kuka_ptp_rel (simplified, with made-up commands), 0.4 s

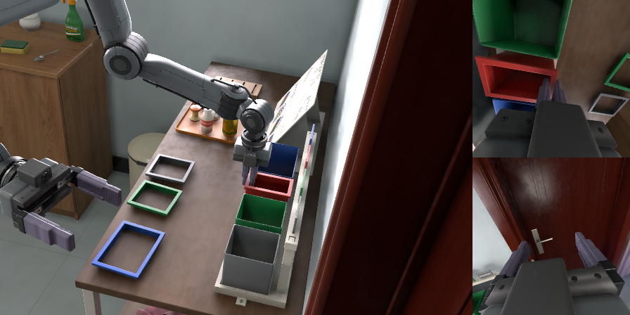R joints -33 19 -12 135 21 -12 6, 438 -246 1286, 100 0 -4, 0 -100 0, 94. L joints 6 7 17 70 -20 -77 -75, 437 384 916, 0 0 -100, -97 -23 0, 10. Torso joints 719. Base. Camera 815 -651 1797, -30 75 -59, 90 44 9

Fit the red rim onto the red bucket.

L: GRIP(29.8)
